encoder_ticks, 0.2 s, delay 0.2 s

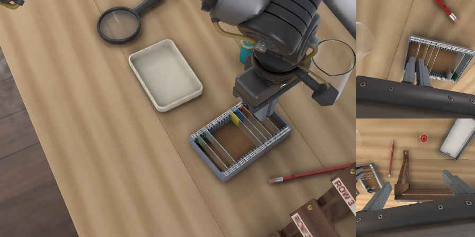R joints 117 29 -112 86 -84 24 145, 575 -271 997, 0 0 -100, -1 -100 0, 110. L joints 100 -14 -120 56 -68 26 -111, 586 -35 841, 0 0 -100, -100 6 0, 6. Torso joints 652. Camera 208 -283 1587, 31 38 -87, 76 -65 -2
3384,2375,776,3031,1095,2322,3695,110,3186,1887,687,2685,1277,2341,788,6,652

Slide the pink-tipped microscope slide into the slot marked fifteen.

3384,2375,776,3032,1095,2322,3695,110,3169,1884,679,2679,1289,2330,787,8,652
